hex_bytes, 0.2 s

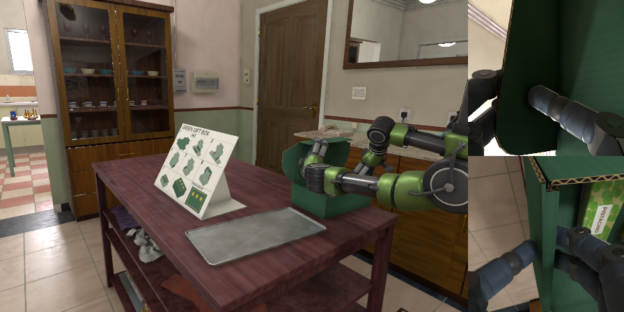R 480 361 1058, -36 92 17, -78 -20 -59, 5, tips 0 -14 144, 12 8 147, -12 8 146. L 292 207 1013, 31 -46 84, -35 76 54, 0, tips 0 -5 138, 12 -29 147, -12 -16 146. Base. Camera 431, 0 24 97, 100 -1 0

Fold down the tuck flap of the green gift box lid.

8038027FC800800800EF98007E78048008398048008398027DE7A482A6DD8006D0F7D80082A7F78007C87FC8007C47FA800800800
